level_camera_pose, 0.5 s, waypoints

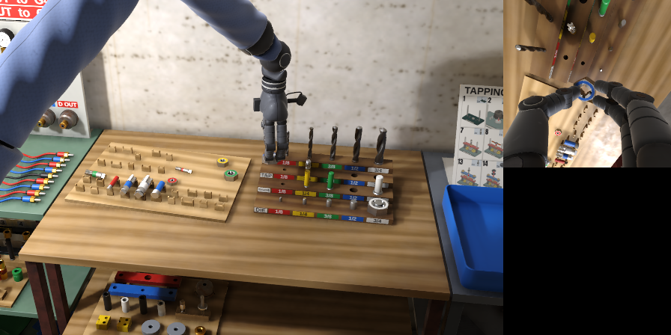R 59 812 1389, -1 100 0, 17 1 -99, 22, tips 0 -23 176, 15 21 176, -15 21 177. Base. Camera 967, 0 53 85, 100 -1 0
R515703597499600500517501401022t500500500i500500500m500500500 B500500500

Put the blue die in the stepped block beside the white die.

R544708588501600501454501411007t500520492i500490497m500487496
